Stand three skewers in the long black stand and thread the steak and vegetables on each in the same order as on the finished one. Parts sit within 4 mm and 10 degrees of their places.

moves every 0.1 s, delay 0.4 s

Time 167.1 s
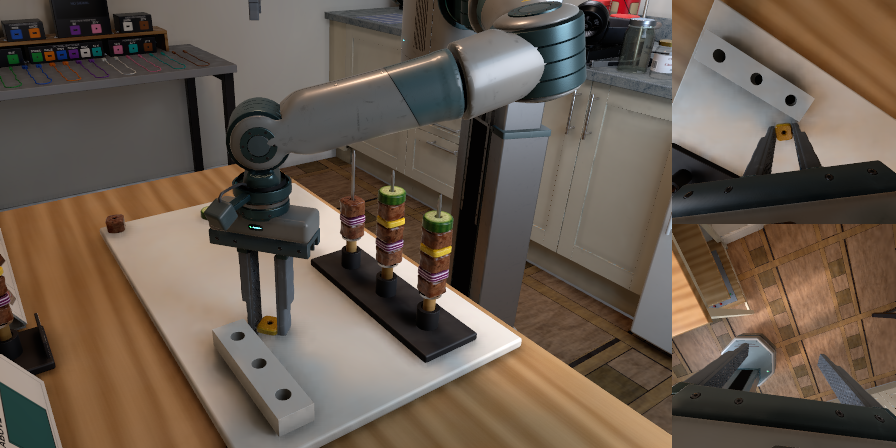C527 R445552660500600500492500600128e499463723 L478618408500600500404500529030e560530425

L518446525500481500500
L523443530500477500500
L524442532500476500500
L525443533500476500500
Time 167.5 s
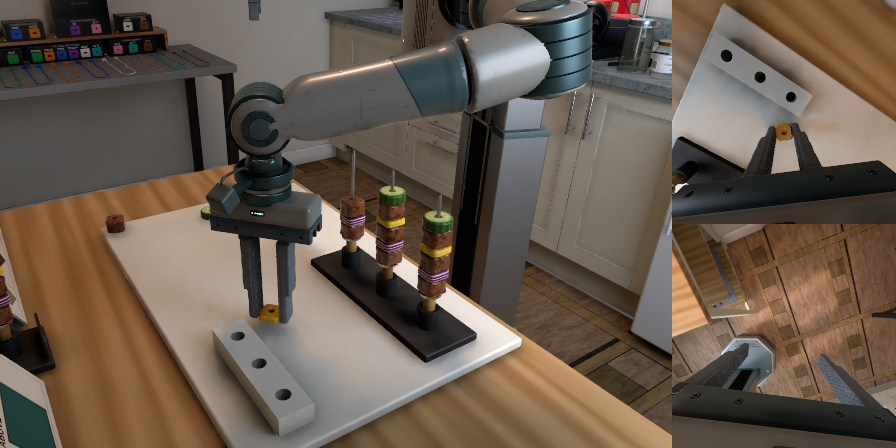C527 R445552660500600500492500600128e499463723 L479612410500600500404500527030e561529425

L525443533501476499500
L526443533501475499500
L526443533501475499500
L526444534501475500500
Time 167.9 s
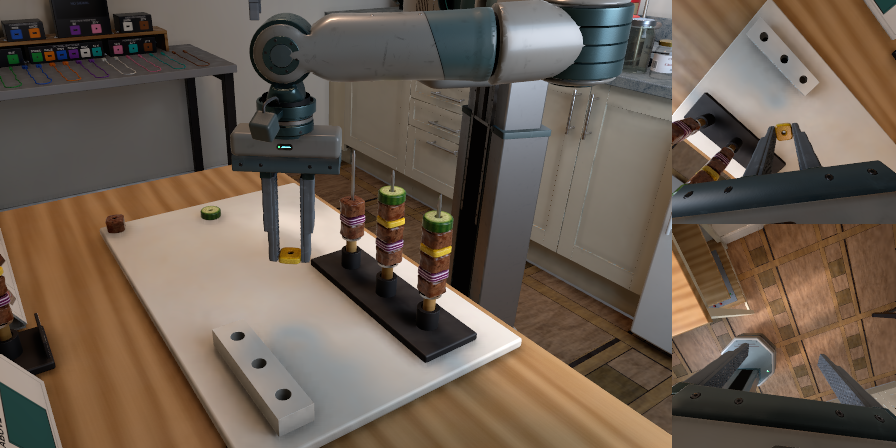C527 R445552660500600500492500600128e499463723 L486594419500600499400500502030e570525425

L528448536501476500500
L530455539501476499500
L529470538500479499500
L525489533500483499500
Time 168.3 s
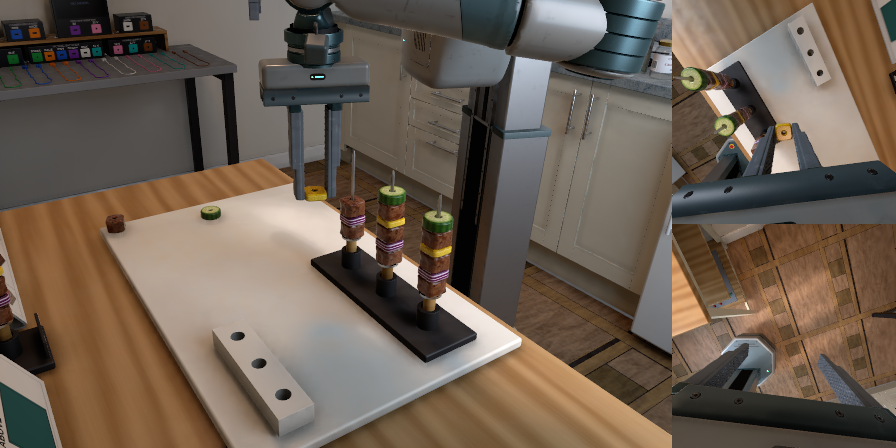C527 R445552660500600500492500600128e499463723 L494576429500600500403500475030e577523425

L518502524501489499500
L511505514
L505503507
hold
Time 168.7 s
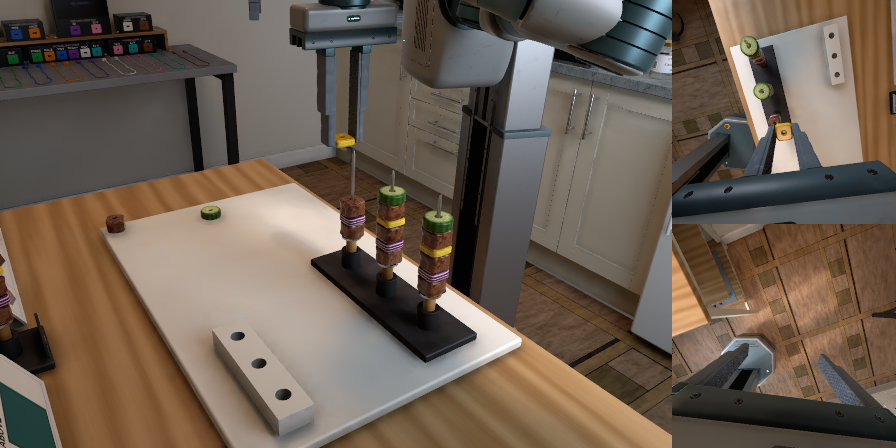C527 R445552660500600500492500600128e499463723 L502563439500600500411500454030e582522425

hold
hold
L501506501
L501513501
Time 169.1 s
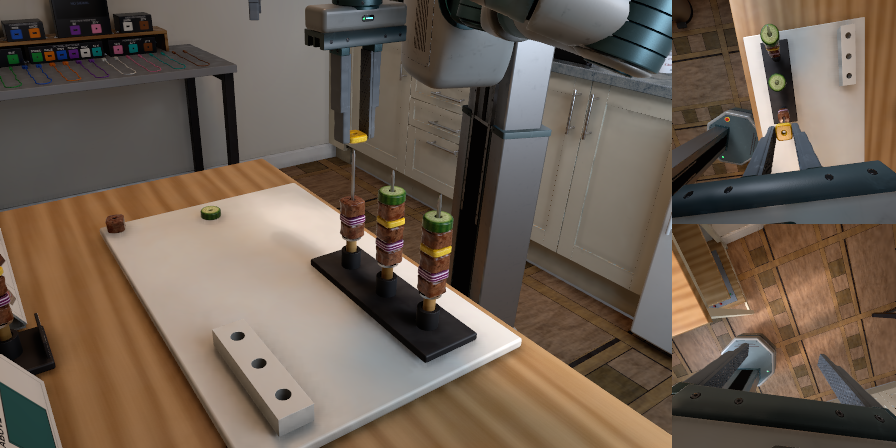C527 R445552660500600500492500600128e498463723 L506564445501600500416501445030e585522426

L501522501
L501529500
L501539501
L501547501
L501544501
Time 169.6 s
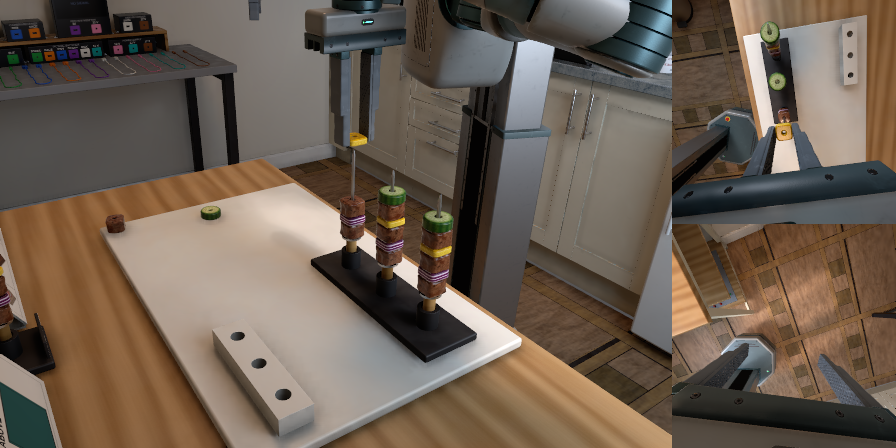C527 R445552660500600500492500600128e499463723 L506566446501600501416501445030e585523426

L501534501
L501519501
L501508501
hold
